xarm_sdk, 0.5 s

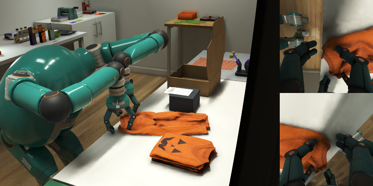R 428 -56 802, 3 2 -100, -80 -59 -4, 48, tips 0 -33 146, 12 32 147, -12 33 147. L 378 66 803, 3 1 -100, 100 9 3, 48, tips 0 33 145, 12 -32 147, -12 -32 147. Base. Camera 1066 -996 1408, -46 80 -38, 87 49 -3
right.set_servo_cartesian([427.7, -55.8, 802.5, -177.8, 0.0, -53.6])
right.set_gripper_position(326)
right.move_thumb(0.0, -33.0, 145.7)
right.move_index(11.5, 32.3, 146.9)
right.move_middle(-11.5, 32.7, 147.1)
left.set_servo_cartesian([377.9, 65.9, 803.4, 178.1, -0.4, 95.2])
left.set_gripper_position(320)
left.move_thumb(0.0, 32.8, 145.3)
left.move_index(11.5, -31.8, 146.5)
left.move_middle(-11.5, -31.8, 146.6)
base.move(0.0, 0.0, 0.0)

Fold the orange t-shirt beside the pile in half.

right.set_servo_cartesian([428.5, -55.1, 799.3, -178.0, -0.2, -53.9])
right.set_gripper_position(323)
right.move_thumb(0.0, -32.8, 145.9)
right.move_index(11.5, 32.5, 146.8)
right.move_middle(-11.5, 33.0, 147.1)
left.set_servo_cartesian([377.9, 66.7, 801.3, 178.2, -0.4, 95.7])
left.set_gripper_position(322)
left.move_thumb(0.0, 33.0, 145.3)
left.move_index(11.5, -32.2, 146.5)
left.move_middle(-11.5, -32.2, 146.5)
